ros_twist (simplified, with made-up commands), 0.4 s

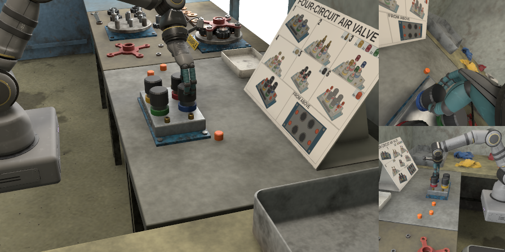R 512 -37 101, 1 1 -100, -3 -100 -1, 39, tips 13 12 105, 21 64 106, 5 63 105. Base. Camera 253 -1029 562, 22 84 -49, 96 -27 -2

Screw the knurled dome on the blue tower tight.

twist: {linear: {x: -0.002, y: 0.003, z: 0.000}, angular: {x: 0.00, y: -0.01, z: -1.39}}
gripper: {position: 0.024}
thumb: {thumb_x: 0.000, thumb_y: 0.000, thumb_z: 0.000}
index: {index_x: 0.000, index_y: 0.000, index_z: 0.000}
middle: {middle_x: 0.000, middle_y: 0.000, middle_z: 0.000}
cmd_vel: {linear: {x: 0.000, y: 0.000}, angular: {z: 0.000}}
